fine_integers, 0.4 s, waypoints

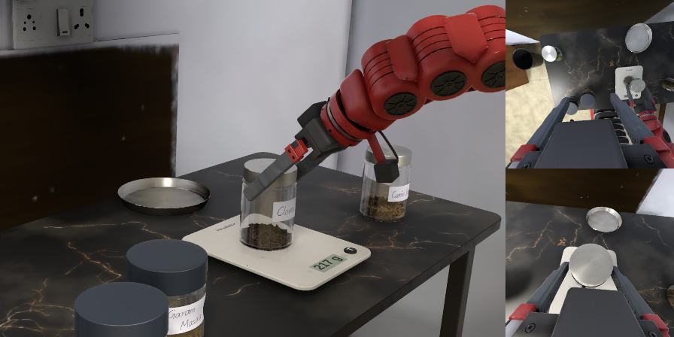R 610 -72 850, 69 0 -73, 0 -100 0, 80. L 696 172 1147, 0 0 -100, 0 -100 0, 80. Camera 38 737 1180, 57 -76 -30, -79 -61 6
61005,-7187,85001,-29175,65,-11628,8000,69638,17209,114733,31396,5,-22,8000

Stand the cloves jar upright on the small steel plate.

61849,-7285,84001,-29003,-4,-11939,8000,69639,17250,114724,31389,14,-22,8000
